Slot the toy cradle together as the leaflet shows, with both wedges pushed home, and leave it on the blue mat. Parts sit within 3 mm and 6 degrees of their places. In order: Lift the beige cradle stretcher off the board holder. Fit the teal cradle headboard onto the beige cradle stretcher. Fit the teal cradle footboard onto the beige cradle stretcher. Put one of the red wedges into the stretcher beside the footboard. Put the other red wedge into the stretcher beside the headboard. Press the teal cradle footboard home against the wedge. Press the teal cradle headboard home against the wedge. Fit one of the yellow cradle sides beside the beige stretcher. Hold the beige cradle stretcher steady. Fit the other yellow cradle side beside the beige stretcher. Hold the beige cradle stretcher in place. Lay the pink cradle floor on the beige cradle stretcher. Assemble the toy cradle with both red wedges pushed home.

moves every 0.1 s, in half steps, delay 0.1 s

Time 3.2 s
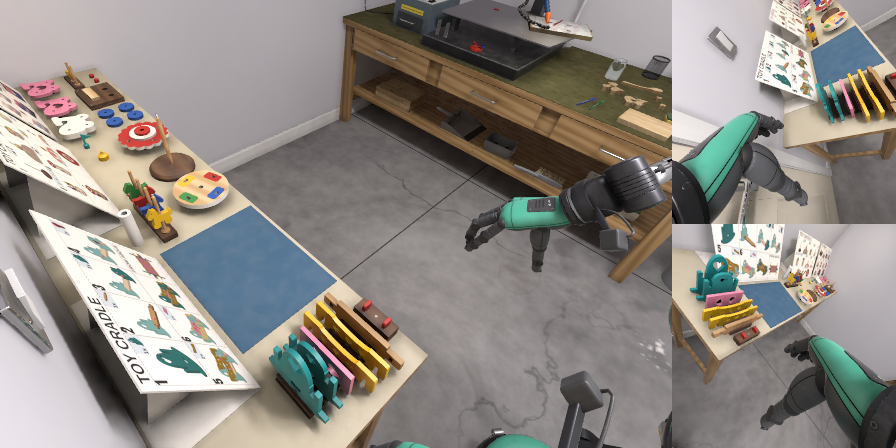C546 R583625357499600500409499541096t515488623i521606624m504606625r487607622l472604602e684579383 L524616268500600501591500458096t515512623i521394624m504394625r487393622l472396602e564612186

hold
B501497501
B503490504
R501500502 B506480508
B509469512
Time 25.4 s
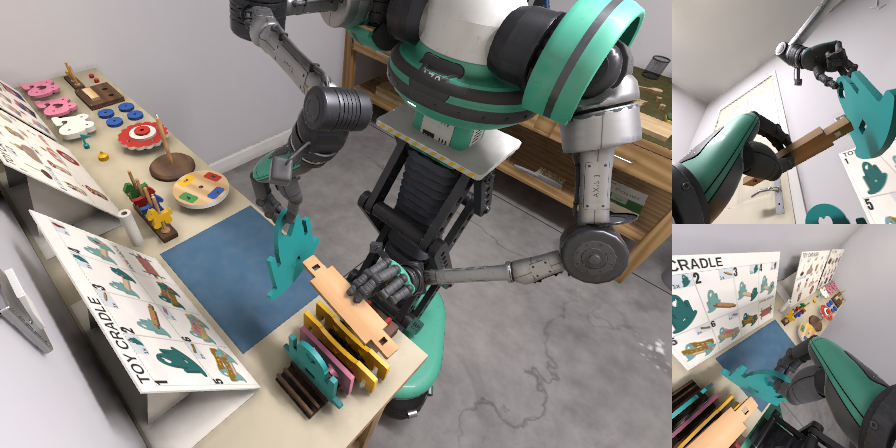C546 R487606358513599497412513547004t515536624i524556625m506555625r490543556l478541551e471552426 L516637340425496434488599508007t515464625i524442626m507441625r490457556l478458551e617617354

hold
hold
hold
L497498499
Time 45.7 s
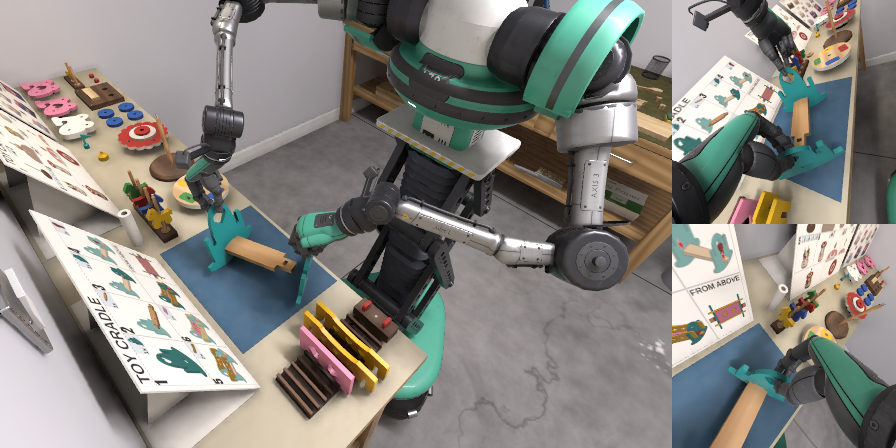C546 R442647403524596483414529542005t515536624i524556626m506556626r490543556l478542551e454561480 L496653379488599508599513489004t515464625i524445626m507443625r490457556l478458550e606611345

L490498503503492501500
L485496507503486501500
L483496507503484503500e487510512
L483496505503488503500e487508510
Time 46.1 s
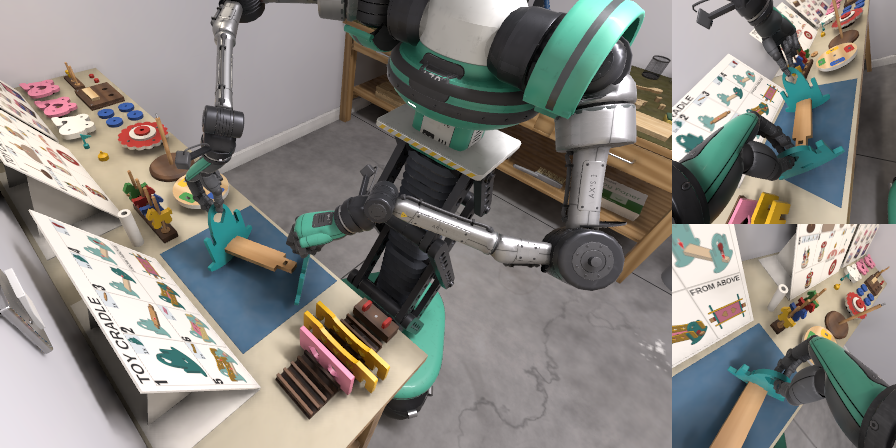C546 R442647403524596483414529542005t515536624i524556626m506556626r490543556l478542551e454561480 L494653380487599508599514495004t515464625i524445626m507443625r490457556l478458550e605613346

L484496501501492502500
L486496496
L491496492
L493494492500504500500
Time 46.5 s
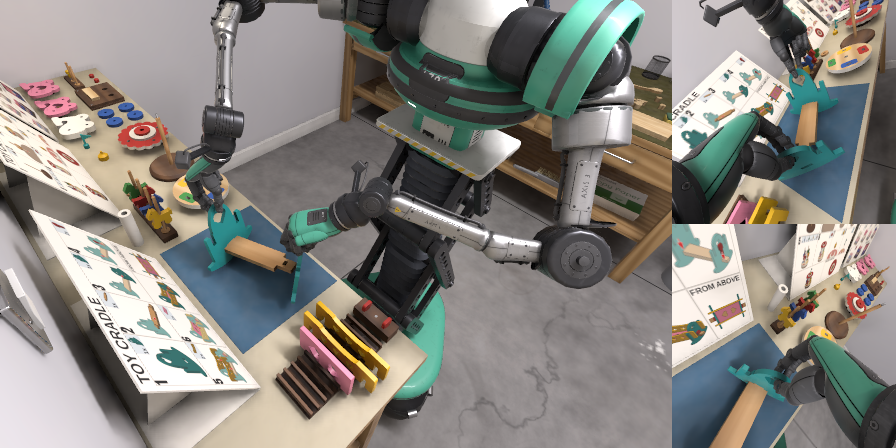C546 R442647403524596483414529542005t515536624i524556626m506556626r490543556l478542551e454561480 L491652380485599508599515502004t515464625i524445626m507443625r490457556l478458550e602614348

L494492495499506498500
L493492498497510497500
L492492502496514495500
L489494505494520494500
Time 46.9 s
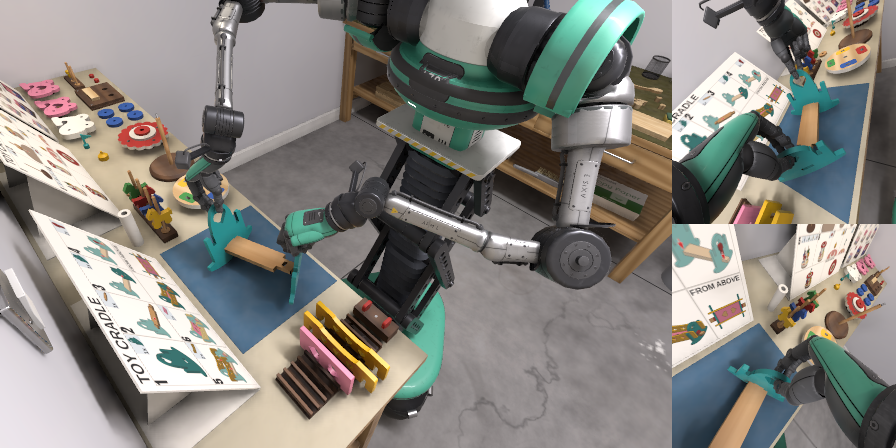C546 R442647403524596483414529542005t515536624i524556626m506556626r490543556l478542551e454561480 L489651379486599508599514498004t515464625i524445626m507443625r490457556l478458550e600613347

L486494509493524492500
L486496509495524491500
L485496507495524491500
L486498509495522489500
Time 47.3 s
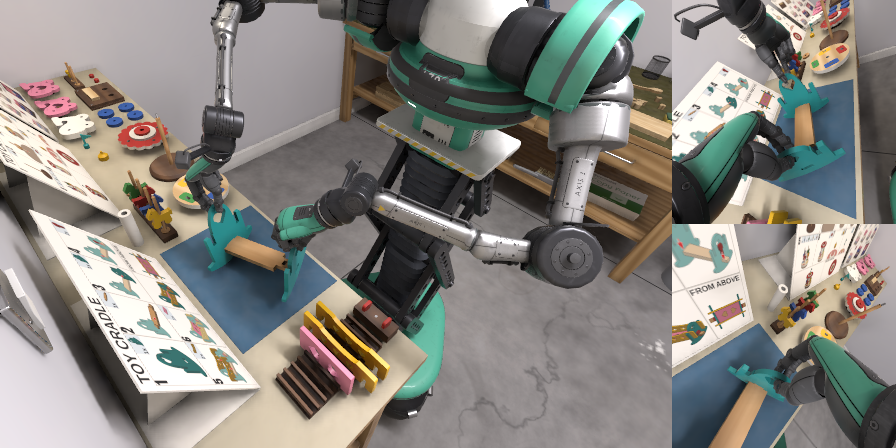C546 R442647403524596483414529542005t515536624i524556626m506556626r490543556l478542551e454561480 L487650380493600506598508482004t515464625i524445626m507443625r490457556l478458550e594610344

L484500509493520490500
L485500511495516491500
L487500510495510491500
L492500507496506493500
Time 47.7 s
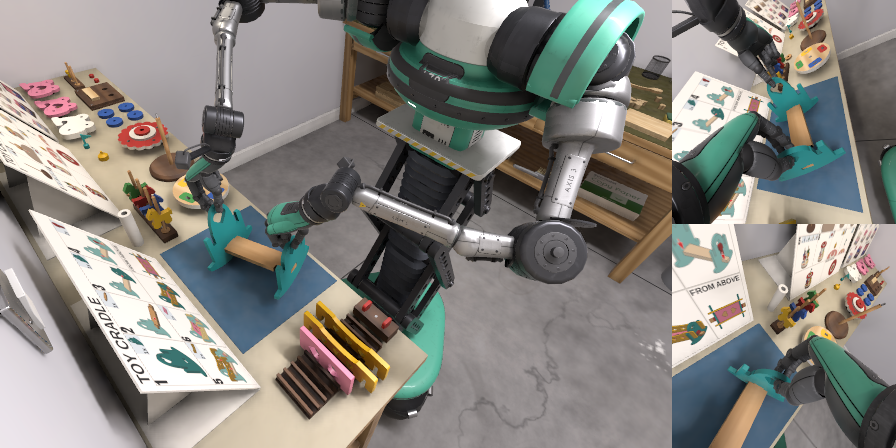C546 R442647403524596483414529542005t515536624i524556626m506556626r490543556l478542551e454561480 L484650382501600502595500468004t515464625i524445626m507443625r490457556l478458550e586607344

L494500506498504494500
hold
hold
hold
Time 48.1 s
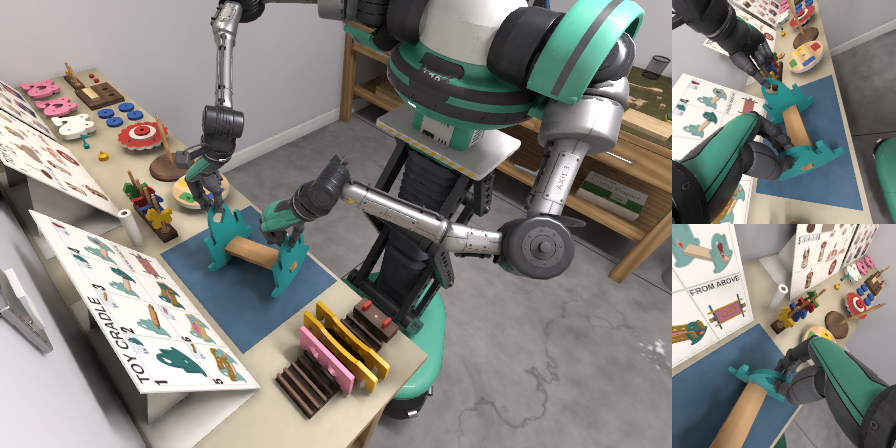C546 R442647403524596483414529542005t515536624i524556626m506556626r490543556l478542551e454561480 L483650383505600500594495465004t515464625i524445626m507443625r490457556l478458550e582606345

R504502499
R506500498501500502500 L502500499501500502500
R509500495504498505500 L504504499502500506500
R512500492505498509500 L504506499504500507500
R516498491505500511500 L505508496504502507500t502488496
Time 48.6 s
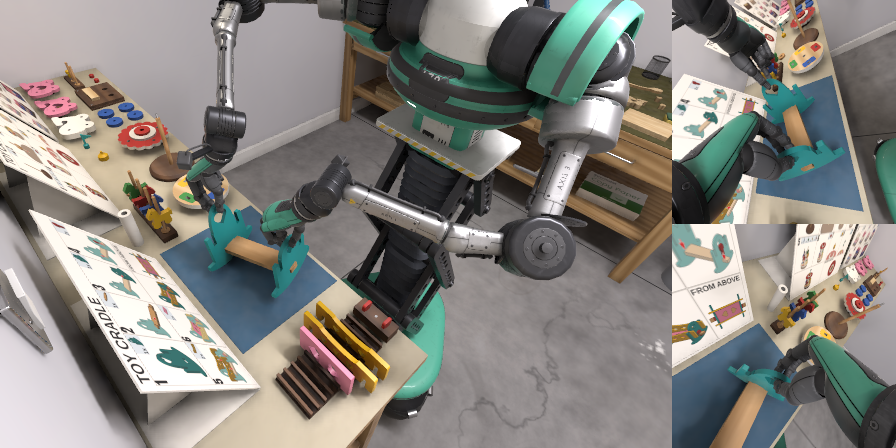C546 R443647403522596484413527542005t515536624i524556626m506556626r490543556l478542551e454560479 L483651383503600501594497465004t515464625i524445626m507443625r490457556l478458550e583607344

R518498490505500511500 L505508496504502507500
R516500491507500510500 L506508498504502507500
R514500491507500508500 L502506499504500505500
R511500495504500507500t502511497m499494498 L498506501504500505500
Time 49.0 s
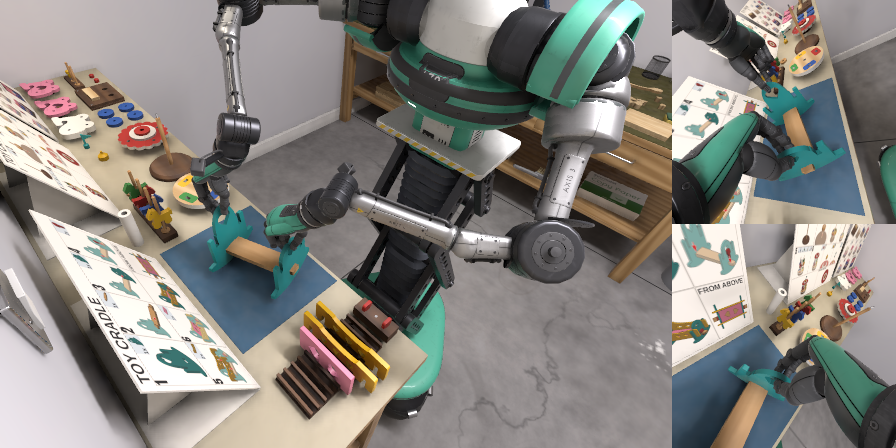C546 R446647401515598488411519542005t515536624i524556626m506556626r490543556l478542551e454561475 L484653383498600504593503464004t515464625i524445626m507443625r490457556l478458550e587608344

R509500495504500505500 L493504504
R507500496504500505500 L489504505503500503500
R507502496 L487502506
R505502496501500504500e500496487 L489504505501500502500
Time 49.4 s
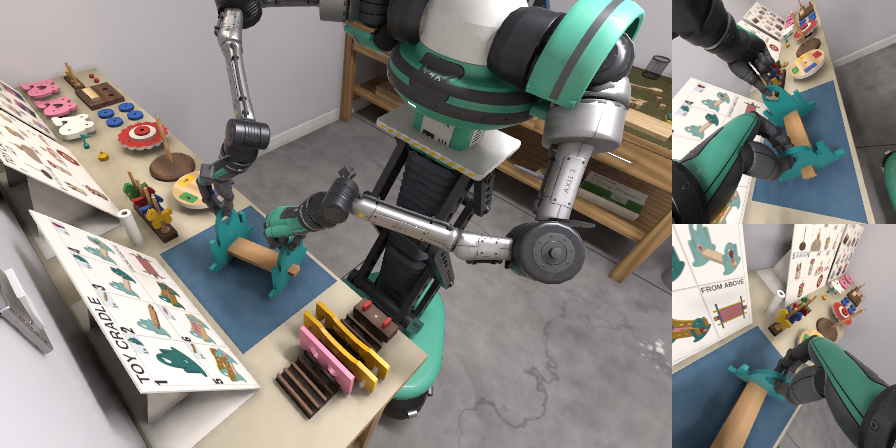C546 R447647400510599491411513543005t515536624i524556626m506556626r490543556l478542551e454561471 L483654384496600506593506464004t515464625i524445626m507443625r490457556l478458550e587609345

R506502498501500504500 L490502507
R504500499 L493502504
R502502499501500502500 L496502501499500498500
L498502501499500496500
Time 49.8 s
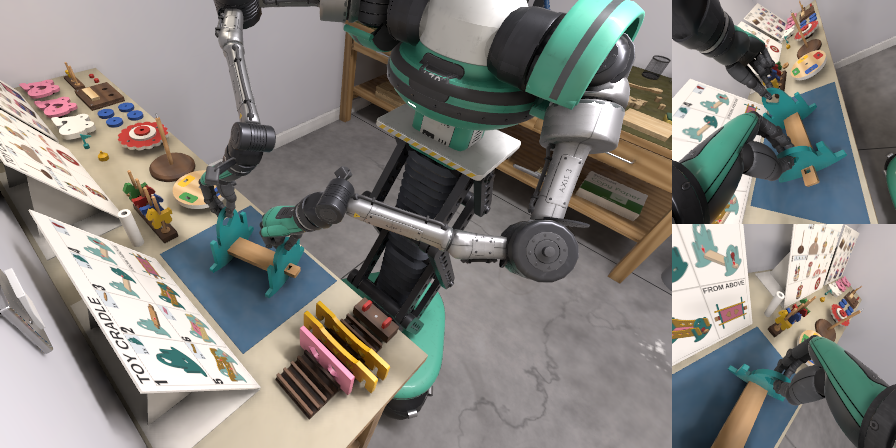C546 R448647400508599492410511543005t515536624i524556626m506556626r490543556l478542551e454560469 L481655385495600506593507464004t515464625i524445626m507443625r490457556l478458550e585609346

L500502500496500495500
L500502500
L500502500499500498500
hold
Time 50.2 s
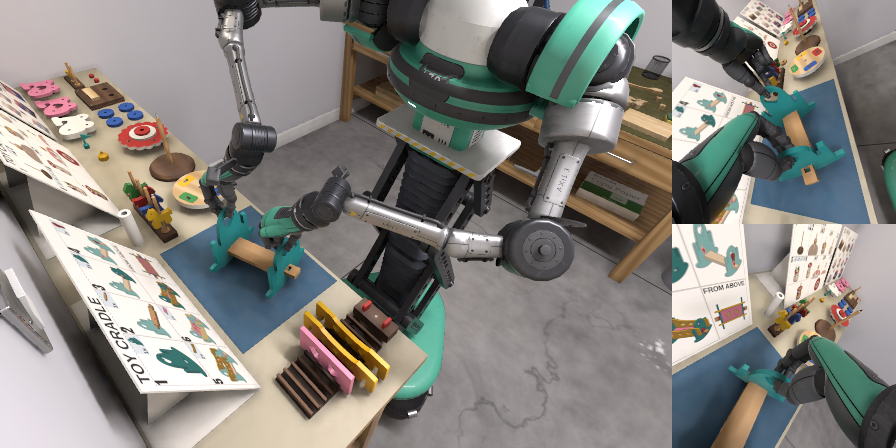C546 R448647400507599492410510543005t515536624i524556626m506555626r490543556l478542551e454560469 L481655384498600504593504464004t515464625i524445626m507443625r490457556l478458550e584609346

hold
hold
R500498500 L500500500
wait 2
Lt503488496i498509496
R500500500t501507498i500497499m500497499 Lt502493498i499505498m500503499
Rt500501500i500499500m500499500 Lt500499500i500501500m500501500
Rt500499500i500501500m500501500 Lt500501500i500499500m500499500
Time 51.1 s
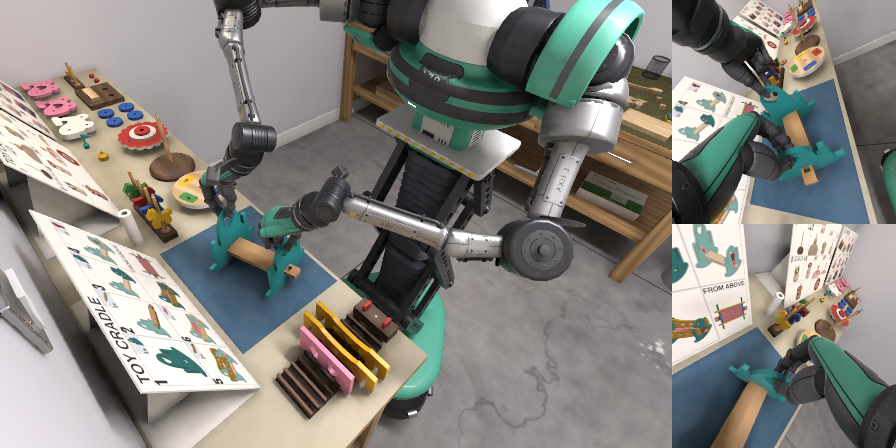C546 R448647400507599492410510543006t515535625i524556626m506556626r490543556l478542551e454560469 L481655385498600504593503464006t515464625i525445626m507443625r490457556l478458550e584609346

Rt500499500i500502500m500502500 Lt500501500i500498500m500498500
Rt500498500i500502500m500502500 Lt500501500i499498500m500497500
Rt500498500i500503500m500503500 Lt500502500i499497500m500497500
R500500500t500493500i500507500m500508500r500498502l501499502 Lt500507500i500491500m500493500r500502502l500501502
Ri500508499m500508499r500499504l500499503 Li500491500r500501504l500501503
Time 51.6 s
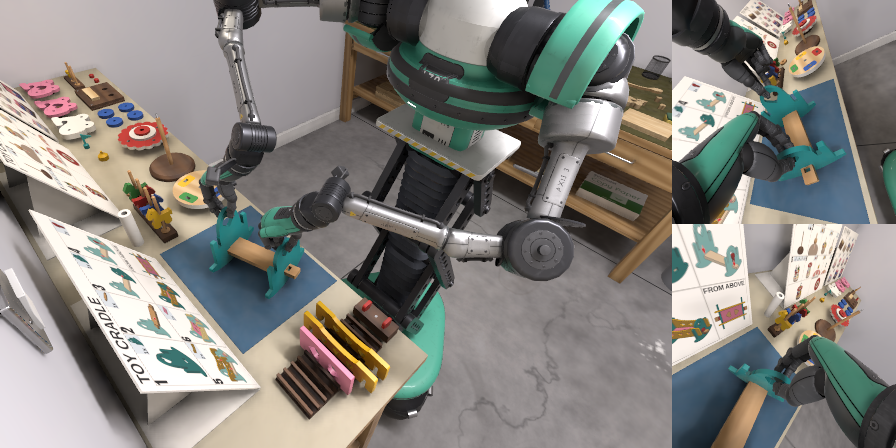C546 R448647400508599492410510543011t515533625i524559626m506558626r490543556l478542551e454560469 L481655384498600504593503464010t515466625i524442626m507440625r490457556l478458550e584609346

Rr500497505l501498505 Lr500503505l501502506
Ri500502500r500499506l500499503 Lr500501506l501501503
Rl501499505 Lr500500504
Rr500501503l501499503 Li500500499r500499503l500500502
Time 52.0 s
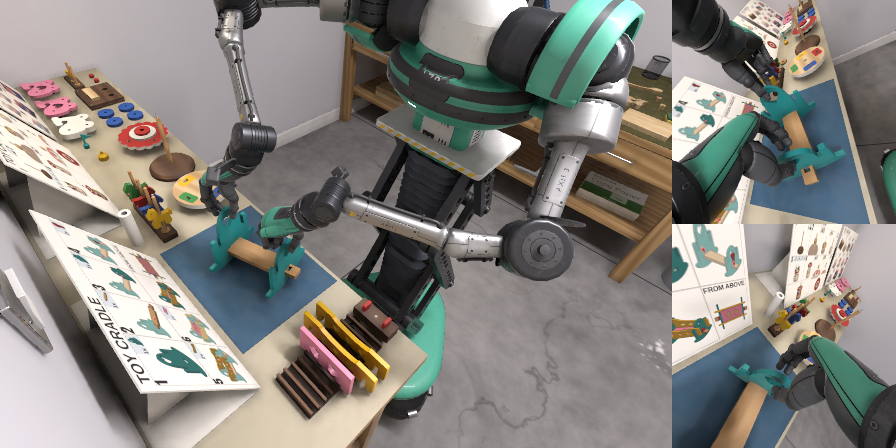C546 R448647400507599492410510543024t515527625i524566625m506566625r490540562l478540556e454560469 L481655385498600504593503464024t515472625i524434626m507434626r490460561l478460556e584609346

Rr500500502l501499503 Lr500500502
Rr500500502 Lr500500502
R500498500 L500498500l500500502
R500492500 L500492500r500500501
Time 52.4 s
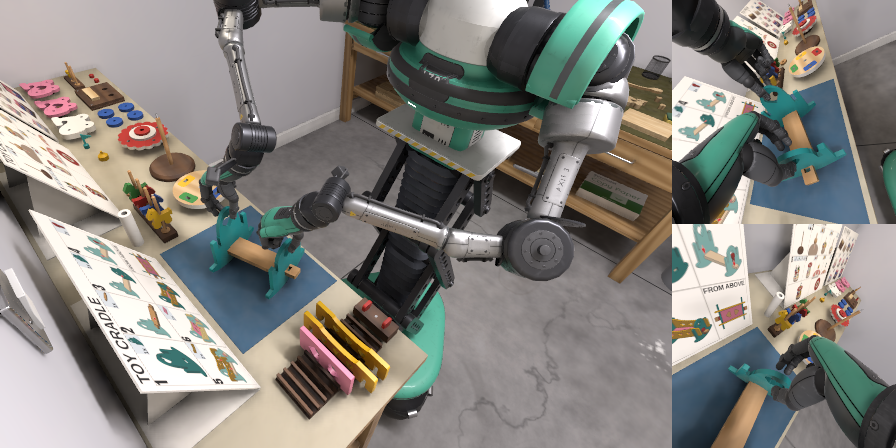C546 R448647400507599492410510543024t515527625i524566625m506566625r490540566l479539560e454560469 L481655385498600504593503464024t515473625i524434625m507434626r490459565l478460558e584609346

R503486501 L504484499
R510476505 L511474496l501501501
R518470511 L520468496
R526466517 L531468492
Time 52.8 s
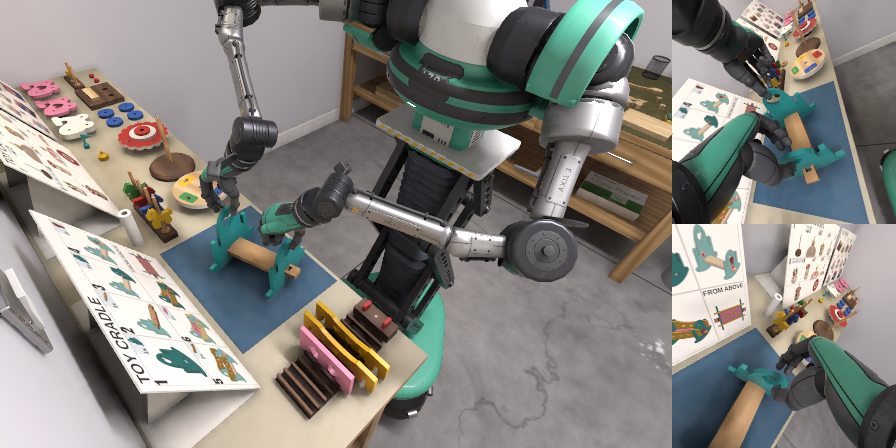C546 R450643401507599492410510543024t515527625i524566625m506566625r490541566l479539560e454559470 L482652384498600504593504464024t515473625i524434625m507434626r490459566l479461559e585608345

R531470520 L536472493499500498500
R529480520 L535482491
R521490514 L525488494
hold
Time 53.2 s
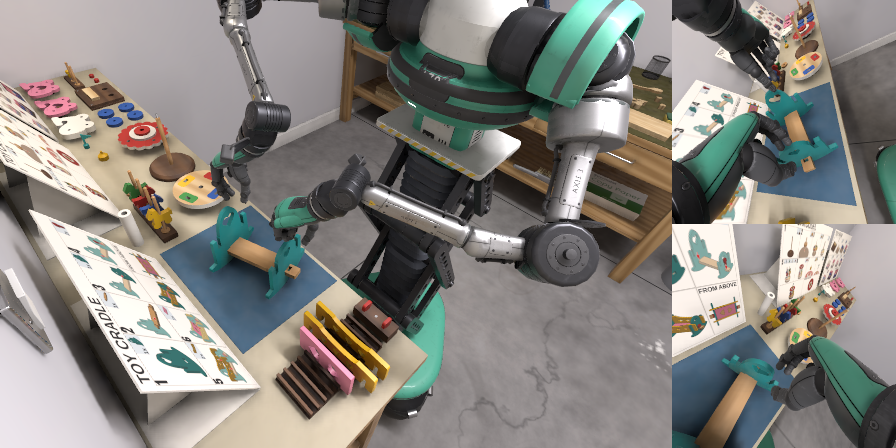C546 R455638405507599491410510543024t515527625i524566625m506566625r490541566l479539560e454558474 L489647383498600504593503464024t515473625i524434625m507434626r490459566l479461560e590607342

R503498501
hold
hold
Li500499501
Lt500507501i499491502m499506495
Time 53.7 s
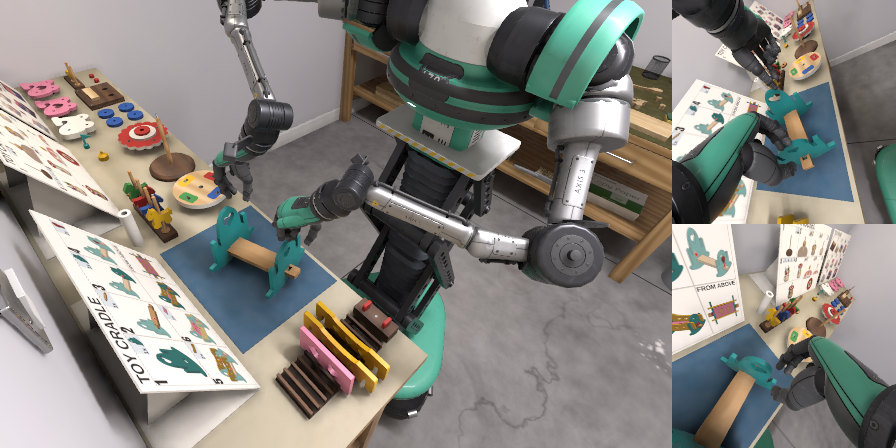C546 R456638405507599492410510543024t515527625i524566625m506566625r490541566l479539560e454557475 L489646382499600504593503464024t515473625i524433625m507434626r490459566l479461560e591606341

Lt500520502i497477503m498518480
Lt500530500i494469499m499519465
Lt501530497i495473496m501513460
Lt501521496i495485495m501505474
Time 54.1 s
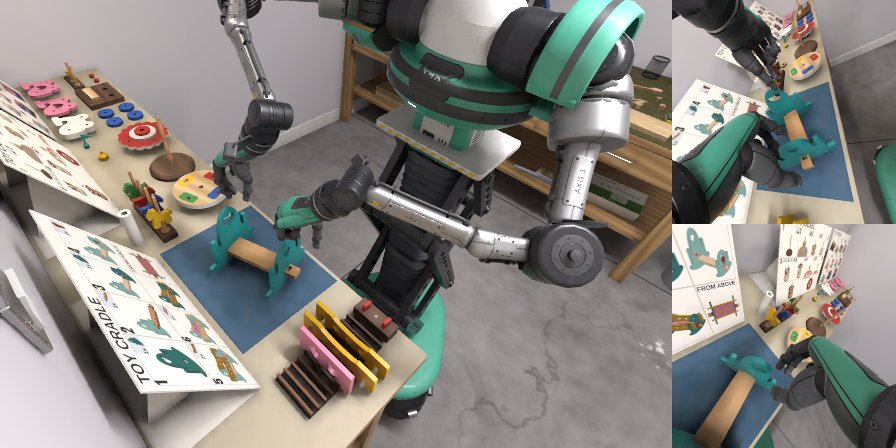C546 R456638405507599492410510543024t515527625i524566625m506566625r490541566l479539560e454557475 L489646382499600504593503464052t514497626i519406627m505454595r490459566l479461560e591606342

Lm500500487
Lt500504499m500500495
hold
Li499496499
Rt500499500i500503501m500499499
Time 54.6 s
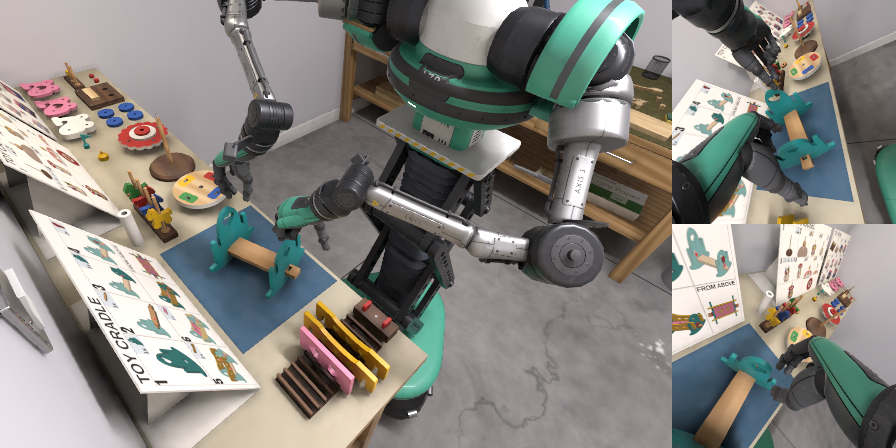C546 R456638405507599492410510543024t515527625i524566625m506566625r490541566l479539560e454557475 L489646383499600504593503464070t515513623i516398625m506456575r490459566l479461560e591606342

Rt499490501i498513502m500490492
Rt500476502i498527502m499479475
Rt501470500i495530499m500480461
Rt501472496i495524495m500490462
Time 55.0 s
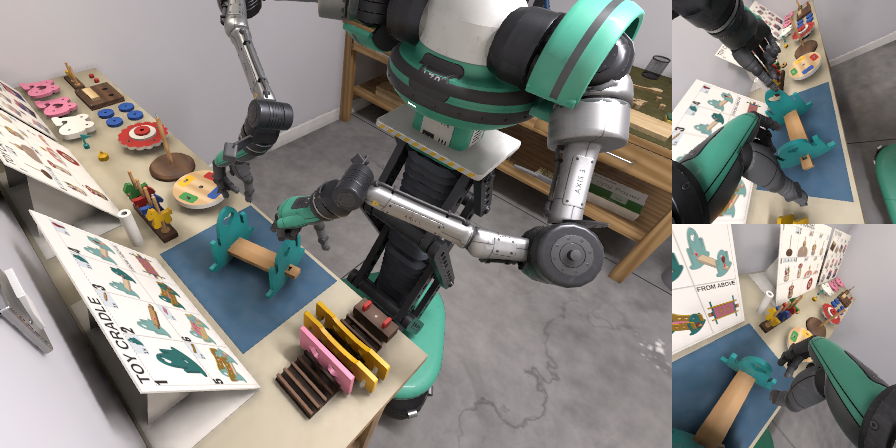C546 R456638405507599492410510543037t514515627i523581628m506554614r490541566l479539560e454557475 L489646383499600504593503464072t515512623i515395624m506456575r490459566l479461560e591606342

Ri494513496
Rm501500491
Rm501500497
hold
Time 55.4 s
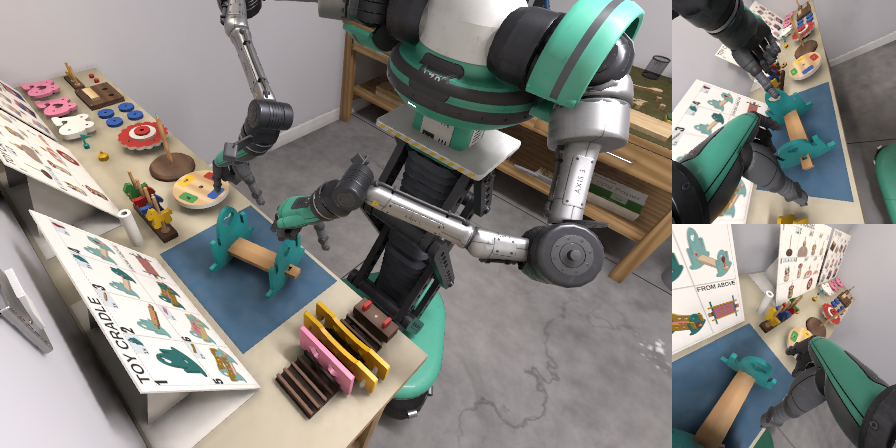C546 R456638405507599492410510543071t515488623i516605624m506544576r490541566l479539560e454557475 L489646383499600504593503464072t515512623i515394624m506456575r490459566l479461560e591606342

Rm500500499
R508500498500496500500t500511502i500495502 L505500496501498502500t500495502i500511502
R518502492498492501500t500517502i500489502 L516502491503492501500t500489502i500516502
R539504484494486500500t500516501i500489501e500500487 L531504480506484500500t500488501i500515501
R561506475489478499500t500511500i500488500e500498481 L550508466511476501500t500489500i500511500
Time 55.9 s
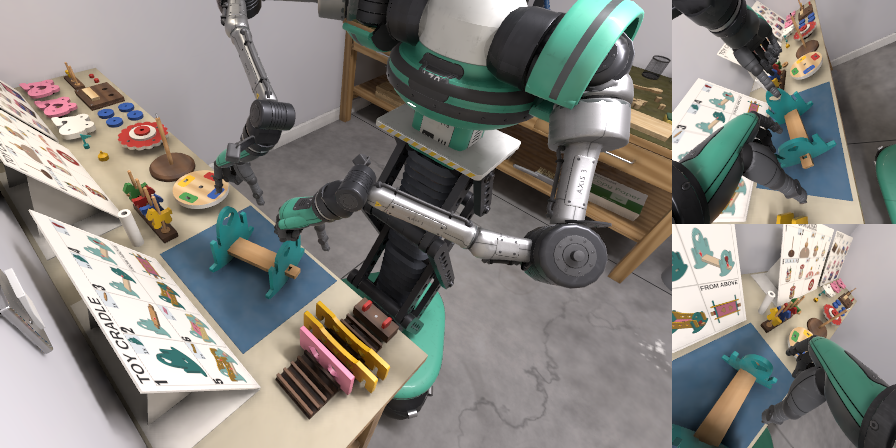C546 R457638405507599491409510540059t515497625i516600625m506543574r490541566l479539560e454558474 L491646382498600505594504466062t515508624i515405626m506456575r490459566l479461560e593606341

R578506467487472500500t499511500i499489500 L562508458515470502500i500511500
R589508462485468500500t499514500i499488500 L571510453517466501500i500511500
R592510461484466501500t500513500i500489500 L573512452517466501500t500497499i500511500
R592510461484464501500t500504500i500489500e503512457 L573512452517464501500t500491500i500505500
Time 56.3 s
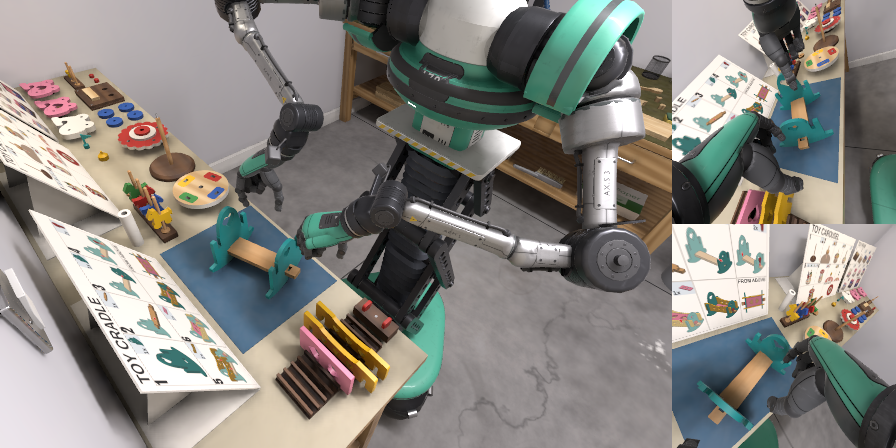C546 R472640398510598485403513522035t515514625i515584626m506543574r490541566l479539560e454558469 L502648374495599514599507486043t515496625i515420626m506456575r490459566l479461560e610606340

R591510461484464501500t500501500i500495500e506512452 L573512452517464501500t500489500i500504500
R591512461484466501500t500498500e509514447 L573512452517464501500t500490500
R586514461483466499500t501504499i501495499m500500499r500500499l500500499 L571512453517464501500t500490500
R578516461483466499500t500502500i500497500m500501500r500499500l500501500e512536465 L568512456517464501500t500499499i500505499m500500499
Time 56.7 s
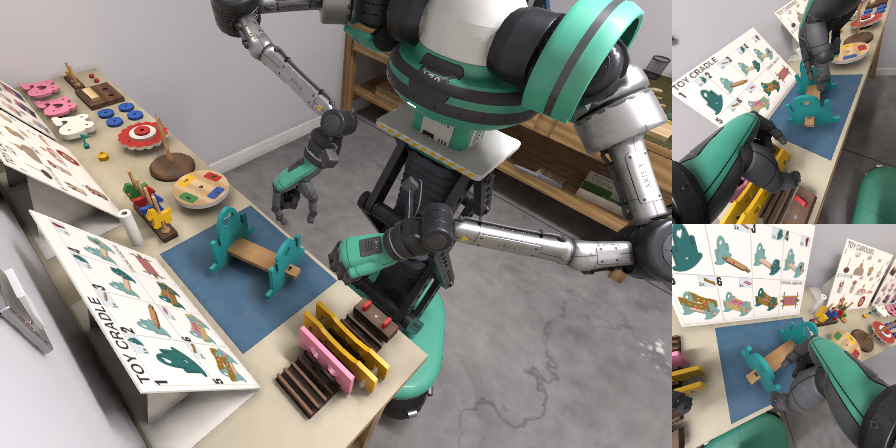C546 R491642390513596477401513496026t515519625i515575626m506543574r490541566l479539560e455562459 L517651365489597524599508512029t515486625i515427626m506456575r490459566l479461560e630599340

R566522463484464501500t500503500i500497500m500501500e510544478 L562516458517466501500t500495499i500509498m500500497r500500498l500499498
R553528461484464501500t500506499i500494499m500500499r500500499l500500499 L555518460517466501500t500497500i499500500m501500500r500501500l500499500
R544532459484466501500t500501500i499500500m500500501r500501500l500499500e510538486 L549520462515464502500t500496500i500501500m500500501r500501500l501500500
R541534458484466501500t500499500i500502500e511546495 L543520464515464502500t500499500i500496501r500500501l500501501
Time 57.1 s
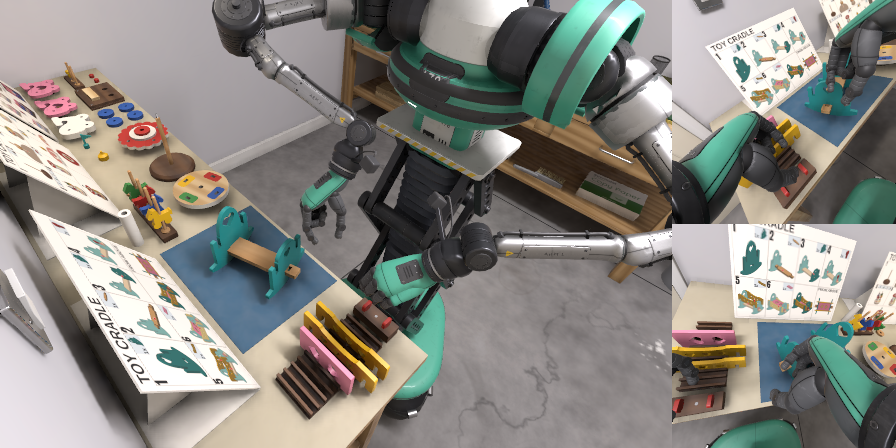C546 R506646382520593470405511470019t515523624i515570625m506544574r490540566l479540559e458569453 L530653356481593532593506537020t515480624i515432625m506457573r490460565l479460559e644588341

R540534460484464501500m500500501r500500501 L541522464517464501500
R540534460484464501500t500498500i500501500 L538524467517466501500
R539534458484466501500 L530528476513470502500
R541536456485468500500e517524474 L515534489511476501500i500499500
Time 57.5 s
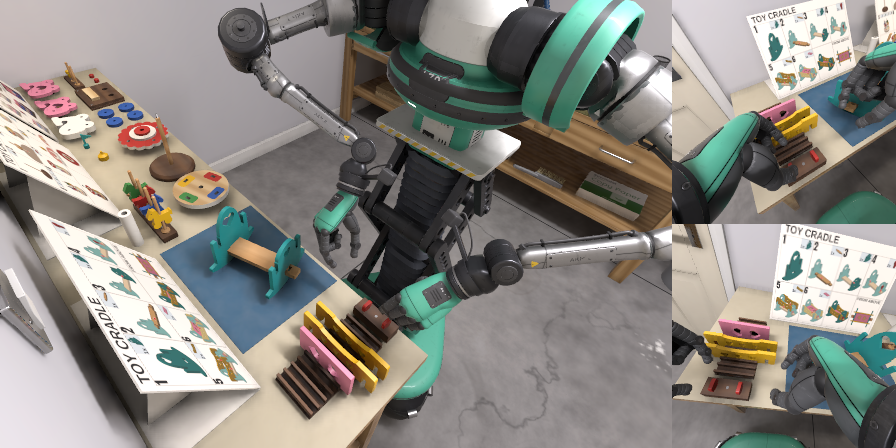C546 R515653373527590466416506447021t515522624i515572625m506544574r490540566l478539560e460576450 L539658349471588536580502560021t515479624i515428626m506456574r490460566l479461560e650582343

R539540456487474500500e520534477 L501540502506484500500
R536544460489482499500e525550486 L492540509
R530544468494488500500e526550490 L490532509
R519540479e524536488 L494522506500500500500
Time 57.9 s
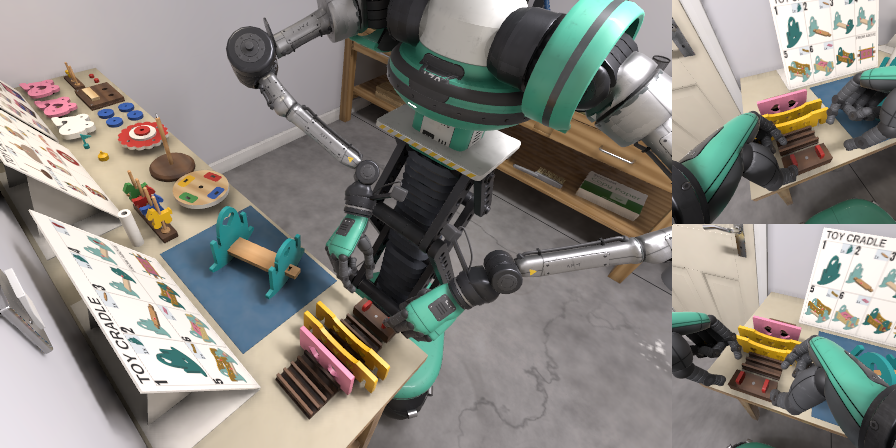C546 R524661364534587464427500432022t515521624i515572625m506544574r490540566l478539560e464584446 L540665348466586537572499569022t515479624i515428626m506456574r490460566l479461560e652588348

R508530487e516524491 L497512503
R503520495e509514495 L500506500
R499512498
hold
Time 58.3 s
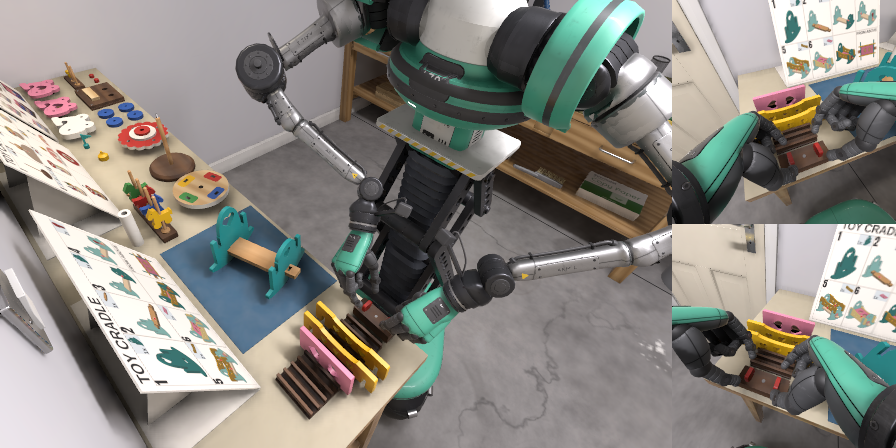C546 R527667361535587464429500430022t515521624i515572625m506544574r490540566l478539560e468589444 L539669349466586537572499569022t515479624i515428626m506456574r490460566l479461560e651592349

hold
hold
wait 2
R500504500 L501502502
R500508500500502500500 L499506503
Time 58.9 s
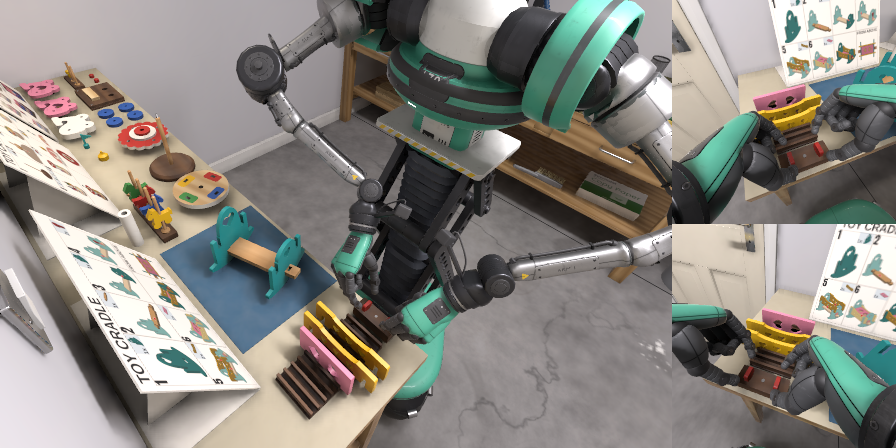C546 R527668361535586464429499430022t515521624i515572625m506544574r490540566l478539560e468590444 L539669349466586537572499569022t515479624i515428626m506456574r490460566l479461560e651592349

R502512499 L499514503
R502516499500502500500 L499518503
R502520499 L499522503
R502520499 L496520501
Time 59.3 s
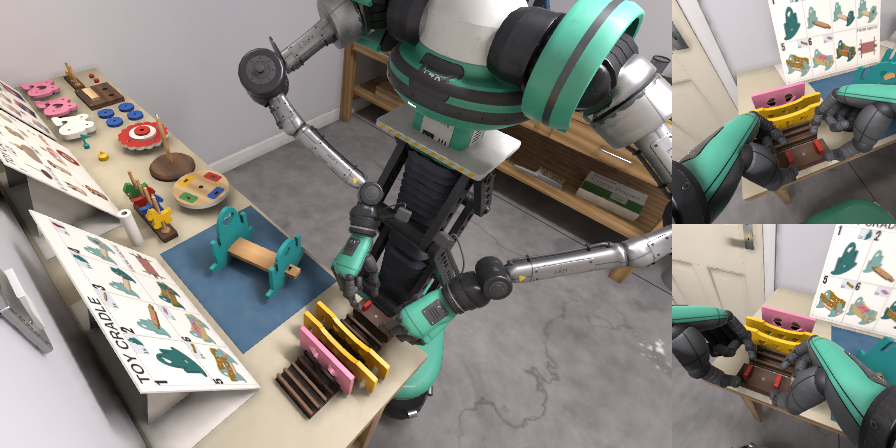C546 R527671361535586464428500431022t515521624i515572625m506544574r490540566l478539560e469591444 L539671350466586537572499569022t515479624i515428626m506456574r490460566l479461560e650593350

R504514499 L498516501
R502510499 L498510501
hold
hold
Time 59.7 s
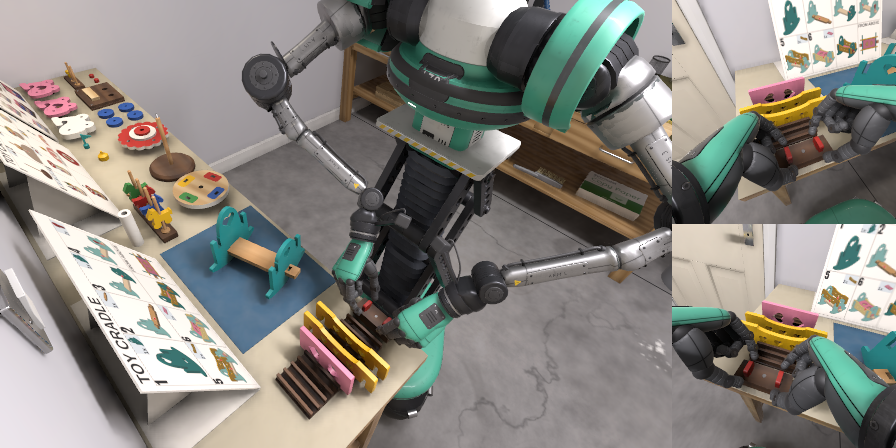C546 R527674361534586463428500431022t515521624i515572625m506544574r490540566l478539560e471594443 L538675350466586537572499569022t515479624i515428626m506456574r490460566l479461560e649596352

hold
Rt500505500i500496500 Lt500496500i500506500
hold
Rt500505500i500496500 Lt500496500i500506499
Rt500504500i500496500 Lt500497500i500506499
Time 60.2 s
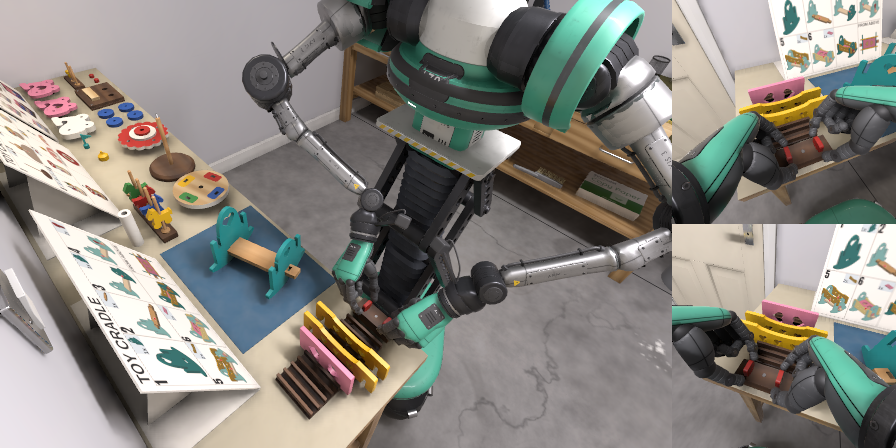C546 R528674361534586463428500431017t515525624i515570625m506544574r490540566l478539560e471594443 L538675350466586537572499569017t516476624i515432626m506456574r490460566l479461560e649596352

Rt500503500i500496500 Lt500497500i500505500
Rt500504500i500495500 Lt499497500i499499500
Rt500504500i500495500 Lt499496500
Rt500502499i500498499
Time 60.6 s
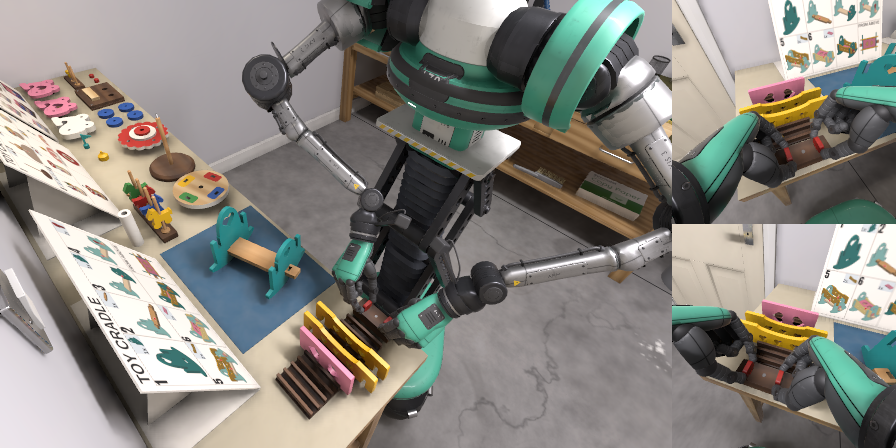C546 R527674361534586463428500431011t515528624i515566626m506544574r490540566l478539560e471594444 L538675350466586537572499569012t515473624i515435626m506456574r490460566l479461560e649596352

Rt500508498i501492498m500500498r500500498l501501499 Lt501496499i501508499m500500499
Rt501514495i502486495m500500497r500500497l501500497 L500500500t501491497i502515496m500500497r500500497l501499498
Rt501516495i502484495m500500497r500500497l501500497 Lt502486495i503519494
Rt502517495i503484495m500500497r500500497l501500497 Lm500500497r500500497l501500497
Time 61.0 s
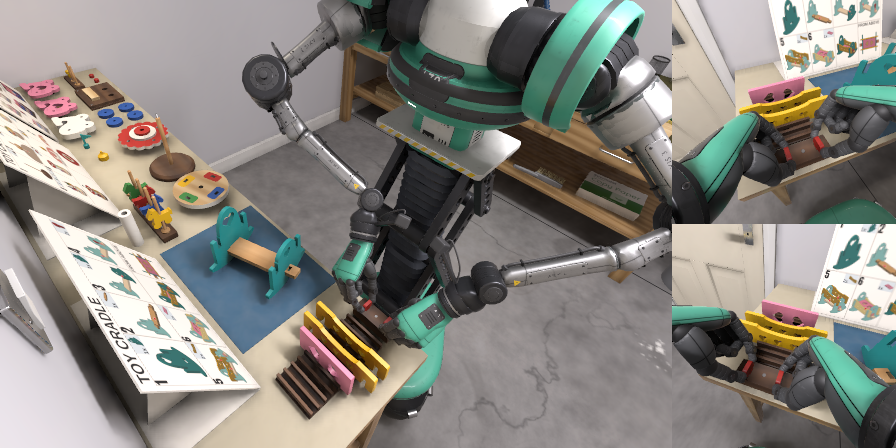C546 R527674361534586463428500431009t515530624i515564625m506544573r490540564l479539558e471594444 L538675350466586537572499569010t515471624i515436625m506456573r490460565l479461559e649596352

Rm500500497r500500497 Lt502485496m500500497r500500497l500500498
Rm500500497r500500497l500500498 Lt501485496m500500497r500500497l500500498
Rm500500497r500500497l500500498 Lm500500497r500500497l500500498
hold
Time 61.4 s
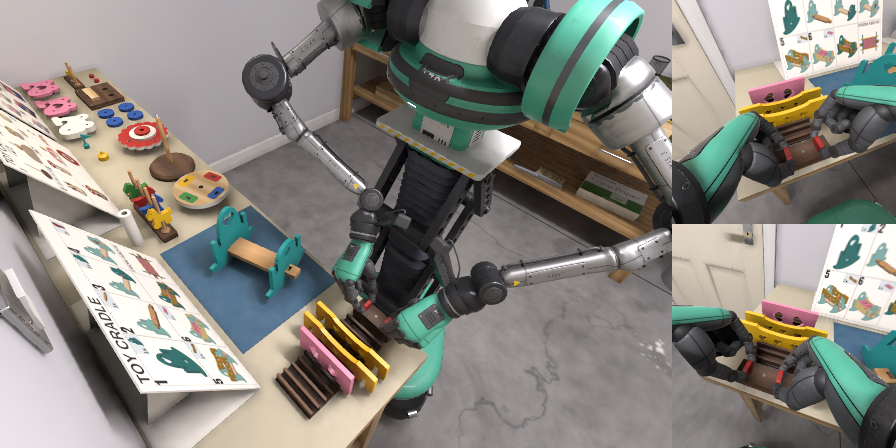C546 R527674361534586463428500431008t515530624i516564625m507544569r490540561l479539555e471594444 L538675350466586537572499569009t515470624i515437625m506456569r490460561l479460556e649596352

Rt502516495m500500497r500501497l500501498 Lm500500497r500499497l500499498
R500496500 L501496502
R500488500m500500497e497490497 L501490502m500500497l500499498
R498474501m500501498r499501499l500501499e491482499 L501478502r499499498l500499498
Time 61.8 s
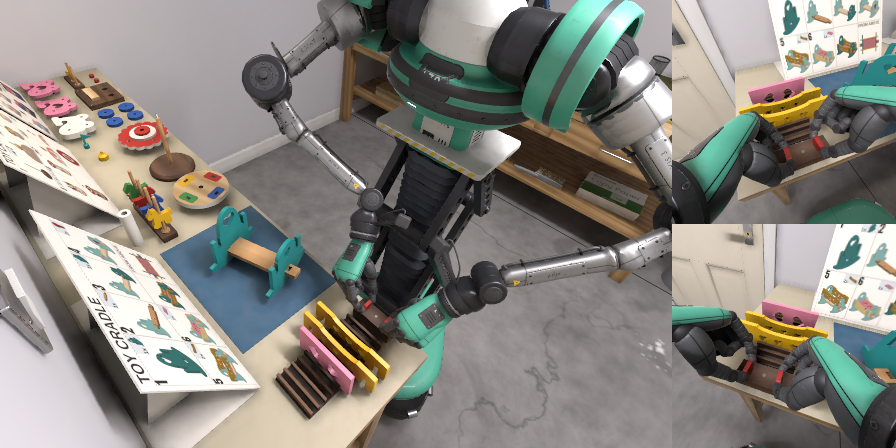C546 R527674361534586463428500431008t515530624i517564625m507544565r491541557l479540552e471594444 L538675350466586537572499569009t515470624i515437625m506456565r490459558l479460553e649596352

R497458505e484476503 L501466502
R488446516e475470514 L497458503m500499499r500499499l500499499
R478438530m500500499r500501499l500501499e465460530 L492454507
R466436546e459454550 L485452513i503516495m500499499r500498499
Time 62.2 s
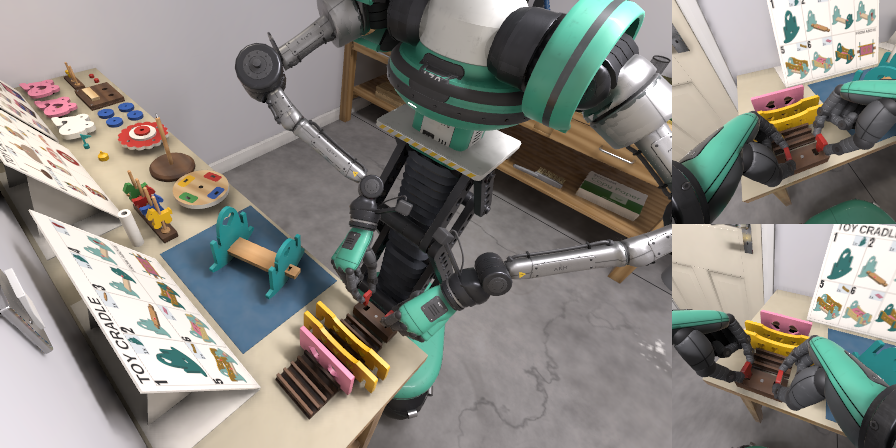C546 R526665363534587463428499431009t515530624i517564625m507545563r490542557l478541552e468589444 L538668350466586537572499569009t515470624i515437625m506455563r490458556l478458551e650593350

R456438562499500498500e455448571 L478452517
R445448572497498497500e456448593 L471456522501500502500
R433464573496494493500 L466466525502496506500
R425480574495492491500e479468647 L463476530504492507500
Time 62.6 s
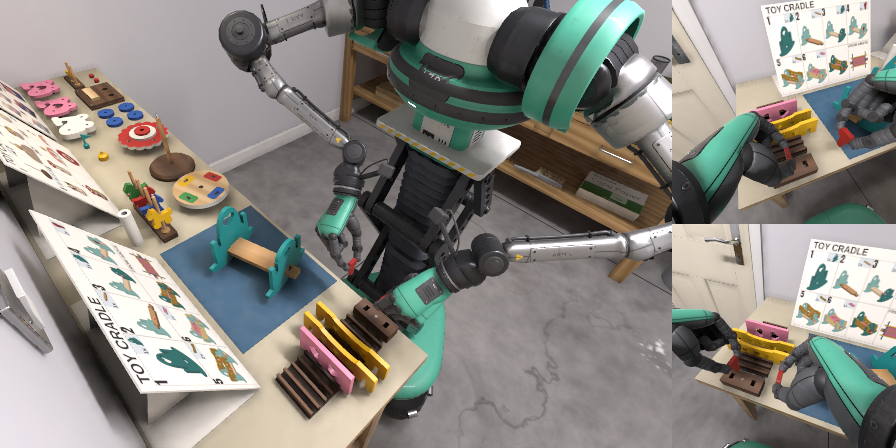C546 R516653375535586462428499430009t515530624i517564625m507545563r490542556l478542551e459579458 L533658354465586537572499569010t515470624i516437625m506455563r490457556l478458551e650592349

R416494574493490490500e496472654 L461486535509490510500
R412500574492488488500e510468648 L459494538510488513500
R410504574492488488500e522466631 L459500538511486515500
R411504572490488488500e531468618 L459500536511484515500
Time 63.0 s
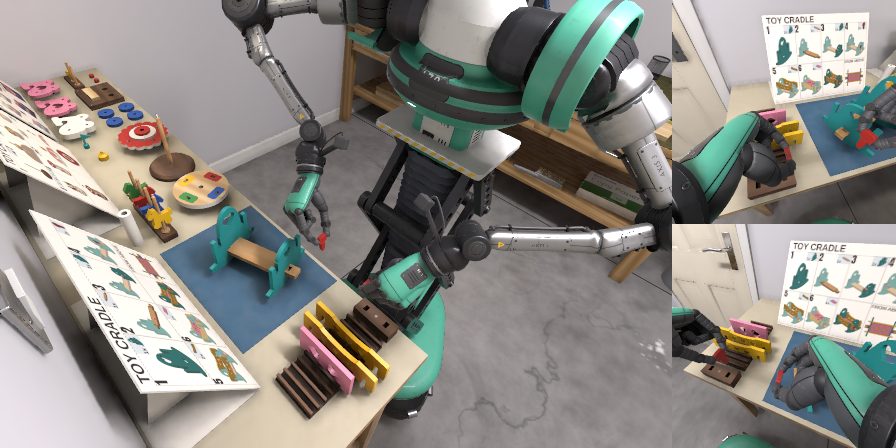C546 R499651390544581461434501425009t515530624i517564625m507545563r490542556l478542551e456572488 L525656361456581539567500575010t515470624i516437625m506455563r490457556l478458551e647602355

R411504572490488487500t503516496i501484495r500501500 L459500536510484513500t503484496
R411504572491488486500 L457500536510484513500
R411506572492488488500 L458500538511486515500
R412506574492486488500 L458500538511486515500e475544567
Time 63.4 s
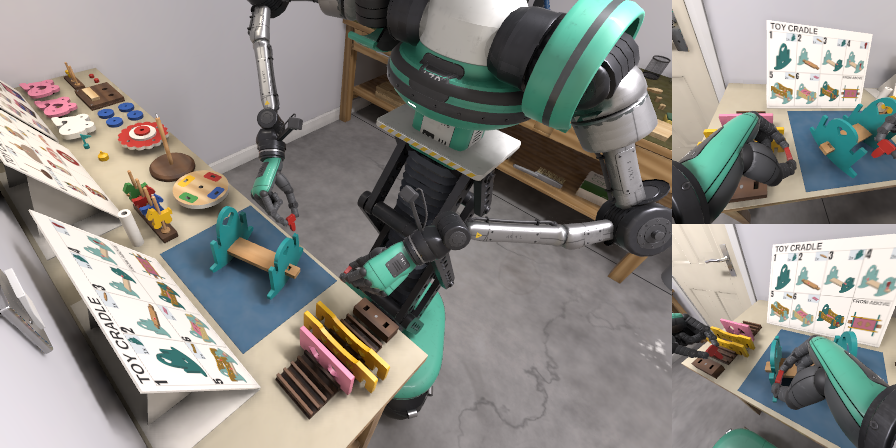C546 R481652404554574460440501420009t516531624i515564625m507545562r490543556l478542551e463567509 L515656368443572540558501581009t516470624i516437625m506455563r490457556l478458551e643614367

R412504574492486488500 L458500538511484515500e471540570
R411500570492488488500 L454502535510484513500e466536573
R411502565492490488500 L452506534510486512500e461532575
R414506548492490488500 L446514527507490510500e451530565
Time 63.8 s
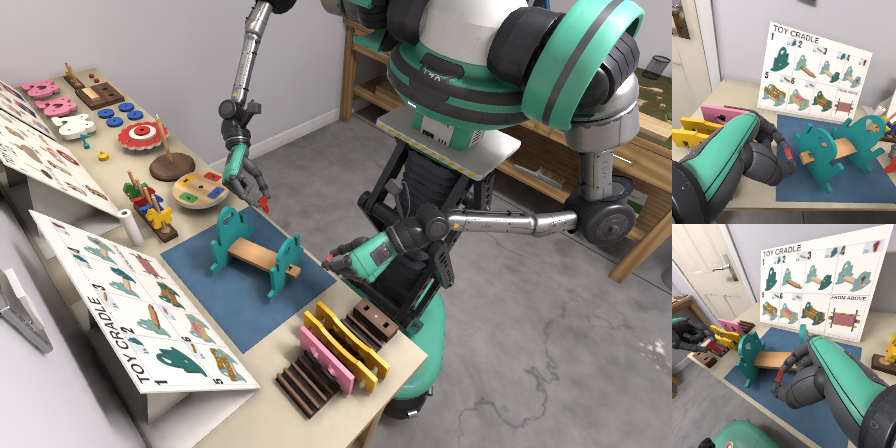C546 R462652419563567462447501415009t517531624i515564625m507545562r490543556l478542551e468567517 L506656376433563538549500587009t516470624i516437625m506455563r490457556l478458551e637622381

R419514517493490490500 L437524520507492508500e442530549
R426520479495490491500t500515495 L437530511
R435524445496492493500 L445528505
R449526430 L463522501
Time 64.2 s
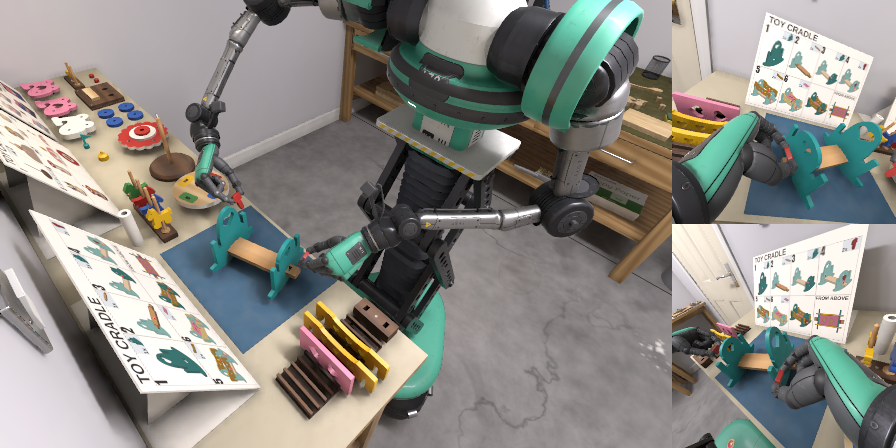C546 R446655420571560463453500412009t517531624i515564625m507545562r490543556l478542551e464571509 L493661380428558538545498589009t516470624i516437625m506455563r490457556l478458551e625628392

R468528430497498499500 L481512500
R487526443 L494506502
R501522456
R506514471
